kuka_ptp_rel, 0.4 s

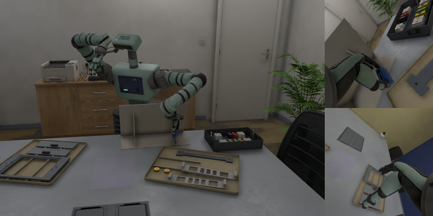R joints 148 47 -94 93 -106 95 -132, 486 3 448, 0 1 -100, 100 0 0, 81, tips 13 -10 103, 18 89 104, 3 90 105. L joints 80 91 -84 100 -111 127 -18, 374 425 126, 0 0 -100, 100 4 0, 24, tips 13 -14 104, 14 -65 105, 5 -37 54. Torso joints 189. Base. Camera 1738 912 742, -88 -37 -31, -38 92 0

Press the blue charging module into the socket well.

R: PTP_REL {A1 -0.13, A2 0.23, A3 -0.02, A4 0.09, A5 0.00, A6 -0.12, A7 -0.07}
L: PTP_REL {A1 -7.66, A2 16.66, A3 -1.45, A4 4.15, A5 5.77, A6 -8.18, A7 -2.88}
L: GRIP(0.0)
L: SET_thumb({thumb_x -0.8, thumb_y -4.8, thumb_z -0.7})
L: SET_index({index_x 1.0, index_y 3.3, index_z 0.4})
L: SET_middle({middle_x 0.0, middle_y -1.0, middle_z -0.8})
